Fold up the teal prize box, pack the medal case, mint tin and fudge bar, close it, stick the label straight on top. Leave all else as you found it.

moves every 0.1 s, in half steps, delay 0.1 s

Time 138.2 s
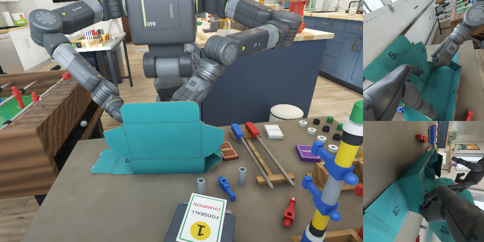C529 R454601386499563423600499498000t516544623i525556627m505536617r490543556l478541551e379518452 L494579396484598515570501572096t515511623i524396625m506395626r490460566l479461560e581528453

L584494516507462513500t500501500
L575500515508462512500
L566506515508462512500
L555514514508462512500
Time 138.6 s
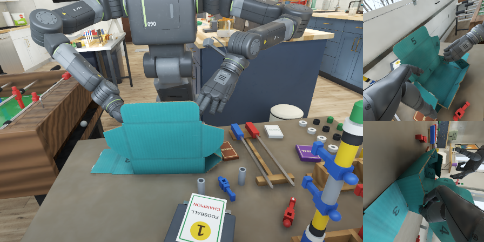C529 R454601386499563423600499498000t516544623i525556627m505536617r490543556l478541551e379518452 L510577399472595513550502587096t515513623i524394624m506394625r490460566l479461560e594523466

Rt499524488m501508506 L546518514508462512500
L542520512508462512500
L539522512508462512500
L539522512508462512500
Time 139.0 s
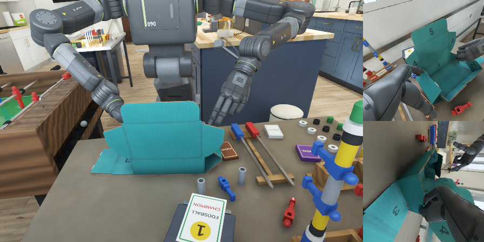C529 R454601386499563423600499498000t516544623i525555627m505536617r490543556l478541551e379518452 L520581401462592510526500597096t515512623i524394624m506394625r490460566l479461560e600522475

Ri491469483m501509506 L538522514508462512500
L534532512507466510500
L524544511505472509500
L510568507503482506500
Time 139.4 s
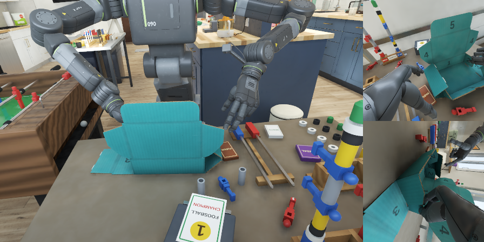C529 R454601386499563423600499498000t516544623i525555627m505536617r490543556l478541551e379518452 L527585404453588504501496600096t515512623i524394624m506394625r490460566l479461560e603522481

L494588503503490503500
L487574501
L492538500
L497508500
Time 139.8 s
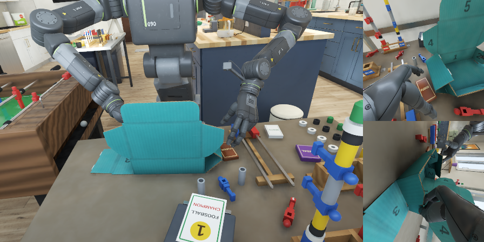C529 R454601386499563423600499498000t516544623i525555627m505536617r490543556l478541551e379518452 L528600405450587502493494600096t515512623i524394624m506394625r490460566l479461560e601529482

Rm501510507
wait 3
L499498499
L497498497
hold
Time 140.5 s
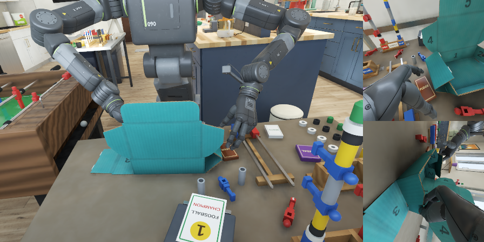C529 R454601386499563423600499498000t516544623i525555627m505536617r490543556l478541551e379518452 L528601405450587501493494600096t515512623i524394624m506394625r490460566l479461560e600530481

hold
Rt498524488m501511507
hold
L496502501
L486510500
L473516501e489518488
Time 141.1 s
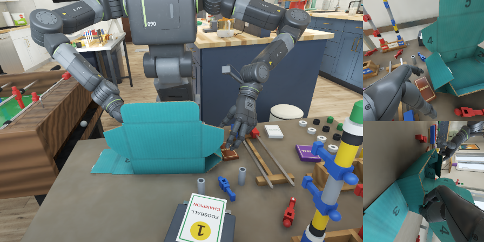C529 R454601386499563423600499498000t516544623i524555627m505536617r490543556l478541551e379518452 L527601404450587501493494600096t515512623i524394624m506394625r490460566l479461560e600530481

L463512502499498499500e485522487
R498508504 L459502500499494499500
R500514508507500502500t498523489m501512508 L456488503497488500500
R503520511511500500500 L456482503496482498500
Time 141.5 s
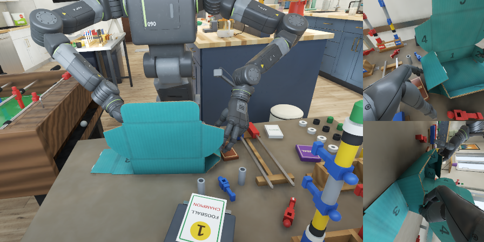C529 R454601386499563423600499498000t516544623i524555627m505536617r490543556l478541551e379518452 L520603404451587500490495599096t515512623i524394624m506394625r490460566l479461560e597534479

R504526510514500500500 L455482504494478497500
R501528504514500500500 L455488502494478497500
Rt504530483i494479490m500503501 L456500500494480497500
L462508498496484498500
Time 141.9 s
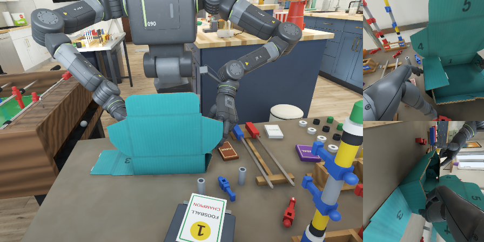C529 R455603388499567426600499497000t516543624i524554627m505535616r490543556l478541551e380518451 L512600405453588490477499597096t515512623i523394624m506394625r490460566l479461560e593541478

L473508498
hold
L492502500500502500500i503503501
Li504503501
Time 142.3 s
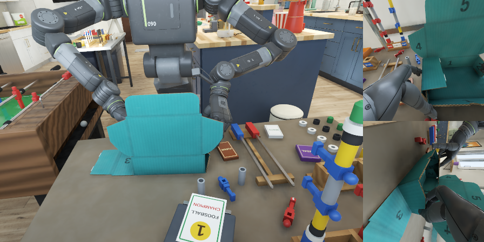C529 R455603388498568426600499497000t516543623i527554626m504535614r490543556l478541551e380517451 L509601405454588485470500595096t515512623i521392623m506394625r490460566l479461560e589547478

hold
Lt500499500i505505502m500501500
L487500498501500499500
L479496498501494499500t500497501i504507503m500502500
L477496497m500503500
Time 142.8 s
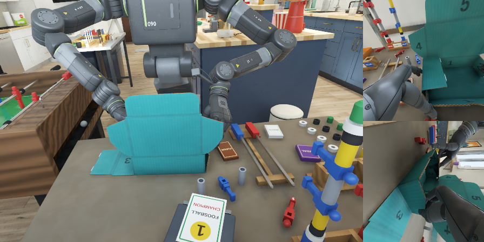C529 R455603388498568426600499497000t516543623i527554626m504535614r490543556l478541551e380517451 L509602405455588484469501595096t515512623i523393624m506394625r490460566l479461560e589547478

L483498494501498501500t500497501i502504501m500502500
L492500491t500499500i502505501m500504500
L495500491t501494502i502502501m500503501r500500499l500500499
L495500491t501490503i502503501m500504501r500500497l500500497
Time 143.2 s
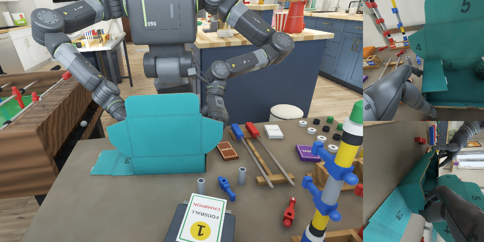C529 R455603388498568426600499497000t516543623i527554626m504535614r490543556l478541551e380517451 L508601404456588482464501593096t514509624i522398625m506397625r490460566l479461560e587549477

L495502491t501486503i502504501m500505501l501500497
L495502491r500500497
L495502491t500491502i502503501m500504500r500500497l501499497
L495504491t499494501
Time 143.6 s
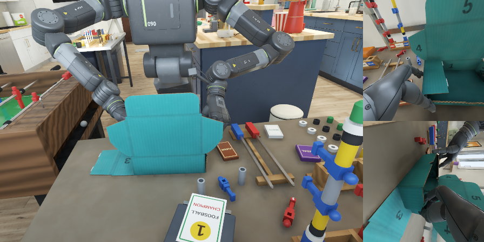C529 R455603388498568426600499497000t516543623i527554626m504535614r490543556l478541551e380517451 L508601403455588482464501593081t516499626i521402627m506403626r490460563l479461557e587549476

L496504490t499495500i503502500r500500497
L496504490m500501500r500500497l500500498
R500520503506498503500 L496502490t500497500m500501500l500500498
L496502490t500496500i502504501m500503500r499499497l500500498
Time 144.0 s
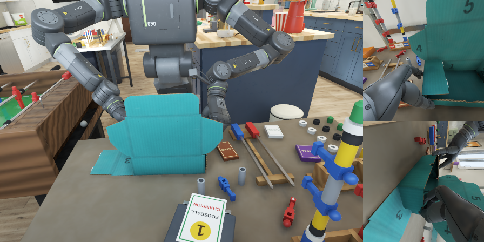C529 R455603388499568426600499497000t516543623i527554626m504535614r490543556l478541551e380517451 L508601401455588483465501594075t515495627i521403626m506405626r491460560l479460554e586549476

L497500491t500495500i502505501l500499498
L497500491
L497502491i502505500m500502499r500499499l500499499
L497502491t500496499l500499499
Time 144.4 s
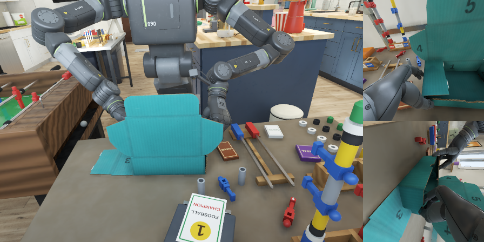C529 R455603388498568426600499497000t516543623i527554626m504535614r490543556l478541551e381517451 L509601400455588483465500594072t515493626i521404627m506408626r490459557l479459552e586549475

Lt500495499i502504500r500498499
Lt500494499i502505500m500502500
Lt500493499i502506500m500503500
Lt501492499i501507500m500504500
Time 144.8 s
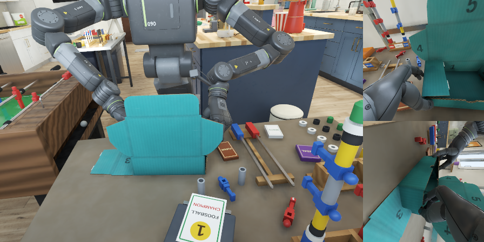C529 R455603388498568427600499497000t516543623i527554626m504535614r490543556l478541551e381517451 L509601400455588483465500594069t515492625i522406626m506411625r490457556l478458551e586549475

R498520504501498501500 Lt501491499i501509500m500504500
R498522504493498501500 Lt501490499i501510500m500505500
R500522506486498502500 Lt501489499i501511500m500505499
R498524507480498502500 L494498497t501488499i501512500m500505499
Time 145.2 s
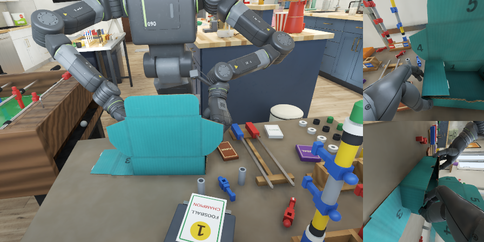C529 R455603388498564423600499497000t517543623i527554626m504535614r490543556l478541551e380518452 L509601400455588483465500594063t515490625i522408625m506416625r490457556l478458551e586549475

R498524507479498504500 Lt501488499i501512500m500504500
R498524507477498502500e498540513
R500524506480498502500e504536510 Lt500491499e502492493
R498522504489498503500e505526506 L494498497500504500500t500494499i502509500m500498500
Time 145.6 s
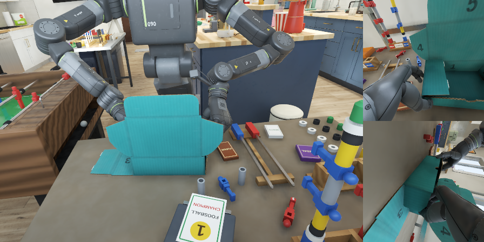C529 R455603388498551414600499497000t516543623i527554626m504535615r490543556l478541551e378525454 L509601400455588483465500594059t515489624i521409625m506421625r490457556l478458551e586549475

Re507516502 Lt500496500i502508501r500500501l500500501
Lt500497500i502507500m500497500r500501502l501501502
Lt500498500i502506500m500498500r500501503l501501503
Lm500498500r500501504l501501503
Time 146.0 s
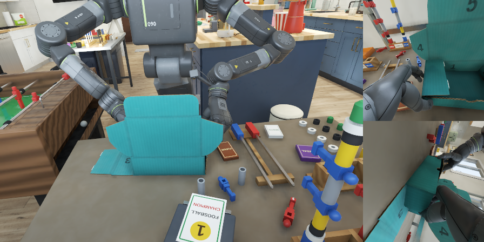C529 R455603388498547412600499497000t516543623i527554626m504535615r490543556l478541551e378527455 L509601400456588483465500594061t515490624i521410625m506418625r490458557l478459552e586548475

Ll500501503e505488490
Li502506501r500501503e508472479
Lt500495500i502507501r500501501e508460471
Lm500501500e508456468
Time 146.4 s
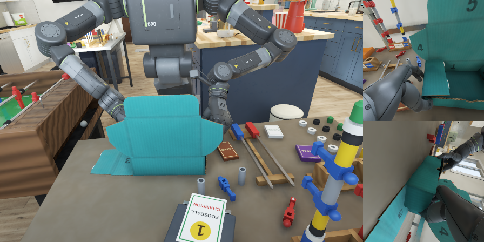C529 R455603388498547412600499498000t516543623i527554626m504535615r490543556l478541551e378527455 L509601400456588483465500594062t515491624i521410625m506417625r490459561l478460555e587546473

R499520501503500503500 Lt500494500i502508500r500499499l501500499e505456468
Lt500493500m500502500r500499498l501499498e504458469
Lr500499497e501458469
R497518503 Ll500499498e499460470
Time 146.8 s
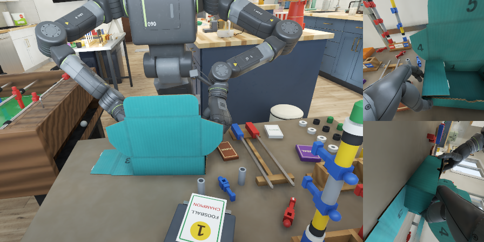C529 R455603388498547412600499497000t516543623i527554626m504535615r490543556l478541551e378527455 L509601400456588483465500594061t515490624i521410625m506418625r490458560l479459554e588538467

Lt500495500i502507501m500500501l500500499
Lt500496500m500499501r499500500l500500501
Lt500497500i502506501r500500502l500501502
Lm500499500r500501502
Lt501495500i502507500m500500499
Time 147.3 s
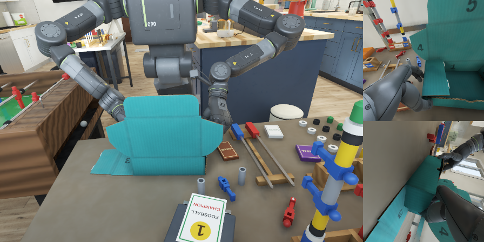C529 R455603388498547412600499497000t516543623i527554626m504535615r490543556l478541551e378527455 L509601400455588483465500594061t515490624i521410625m506418626r490458560l478460554e588533464

Lt501494500i502508500m500501499
L496498498503506500500t501495500i501507500m500500499
L497498497506508503500t500498500i502505500m500498500r500500502l501500502
L502496496508512503500t500504500i502502501m500493501r500502503l501502503
L503496497510512505500t500506500i502500501m500492501r500502503l501502503
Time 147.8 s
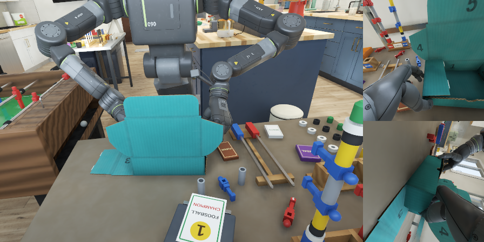C529 R455603388498547412600499497000t516543623i527554626m504535615r490543556l478541551e378527455 L509601399454588486467498594062t515491624i521410625m506417625r490459562l479460556e588532464

L504496496511514506500t500507500r500501503l500501502
L504496496511514506500t500506500i503498500m500496500
L506494495515516510500t500503500i503499500l500499501
L509494492521520519500r500499501
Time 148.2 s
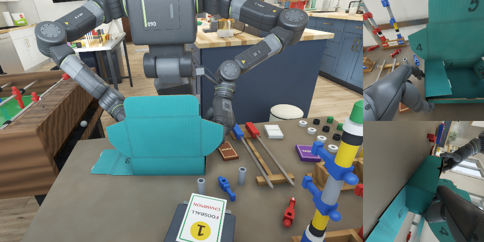C529 R455603388498547412600499497000t516543623i527554626m504535615r490543556l478541551e378527455 L510600399451587496474490596074t515498625i522409626m506409626r490461565l479462559e590529464

L509492489525520523500t500499500i501500500m500501500l500499501e506452486
L507492487525518526500t501493500i501503500m500504499r500499499l500499500e501450480
L506492486523512525500t501486500i500507500m500507499r500500497l501500498
L505494485522508523500t501477499i500512500m500511499r500500497l501500497e492478483
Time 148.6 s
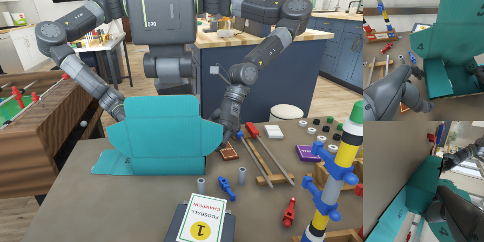C529 R455603388498547412600499497000t516543623i527554626m504535615r490543556l478541551e378527455 L512599399439578515488473595070t515495625i523408625m506411625r490460565l478461559e591521462

L505494485522506523500t500503500i501503500m500499501r500500502l500500501e493504493
L505494485523506525500t500506500i502502500m500497501l500500502e494526503
L502494484528504526500r500500502e490534501
L500492483530498526500t500501500i502502500m500502500r500500501e486530494
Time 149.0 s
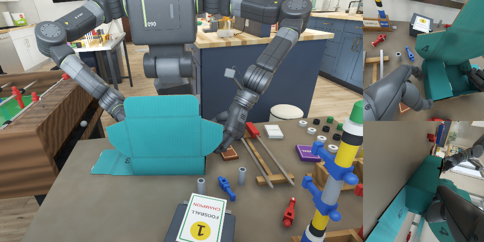C529 R455603388498547412600499497000t516543623i527554626m504535615r490543556l478541551e378527455 L513598397429565528496457590063t515491625i522414625m506413626r490460566l479461559e590520460

L496492482532488522500i502503500
L493492481534482515500t500497500i502504500m500504500
L492494483534478512500t500495499i501502500r500500499
L492494483534476509500t501486499i501506500m500507499r500500497l500500498
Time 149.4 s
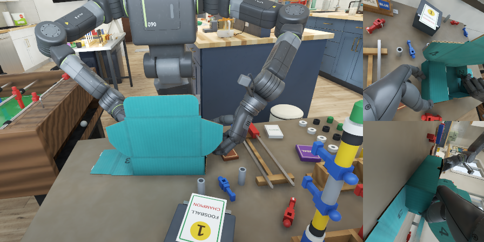C529 R455603388498547412600499497000t516543623i527554626m504535615r490543556l478541551e378527455 L513597395419548534496437578058t515490625i522418625m506416626r490460566l479461559e588525459

L491494484534474507500t501475496i501512499m500512497
L492494486534474504500t501481497i501511499m500511498r500500497l501500497
L492494486534474504500t499509501i502498501m500497501r500500502l500500502
L492494488535476502500t499516503m500493502r500500502l500500502
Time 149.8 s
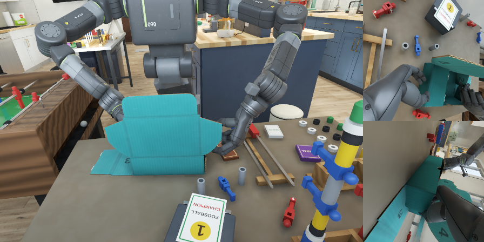C529 R455603388498547412600499497000t516543623i527554626m504535615r490543556l478541551e378527455 L512596392412538530487421560027t516469622i523426625m506428623r490460563l479461557e585524456

L490492487535476497500i502494501
L490492487534476492500t500505500i502496500r500500501l500500501
L489492488534476490500
L490494490530480491500e478478477
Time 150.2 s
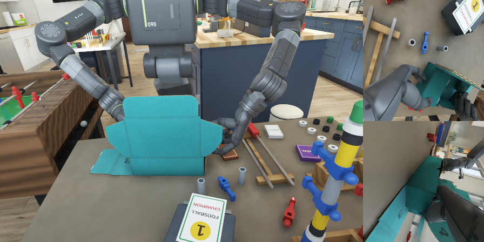C529 R455603388498547412600499497000t516543623i527554626m504535615r490543556l478541551e378527455 L511595390409534524476410538050t515485625i524420625m506420625r490460566l479461559e582522452

L495496491519488493500
Li501500500
hold
Li500501500
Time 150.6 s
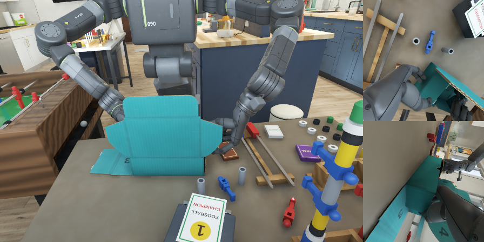C529 R455603388498547412600499497000t516543623i527554626m504535615r490543556l478541551e378527455 L510594389409535521470408525051t515486624i525419625m506420625r490460566l478461560e579519449

hold
Li499502500
L496498498497500494500
L490498498492496483500i499503500
L486498497487494469500m500501500
L482498495484492463500i500502500
